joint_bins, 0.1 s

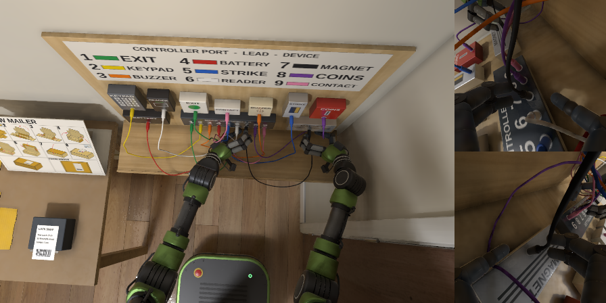R joints 20 18 71 32 -41 -118, 727 -284 116, 65 69 -33, -50 71 50, 53, tips 0 -39 130, 12 31 131, -12 31 130. L joints -18 18 65 6 -26 -50, 724 -63 120, 69 -73 -2, 39 40 -83, 53, tips 0 38 130, 12 -31 131, -12 -31 131. Torso joints 691. Base. Camera 393 -37 1268, 22 3 -98, 5 -100 -2

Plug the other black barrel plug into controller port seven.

129 122 139 123 124 130 107 128 128 128 128 128 128 128 128 128 129 122 137 128 124 128 106 128 127 128 128 128 128 128 128 128 128 128 128 128
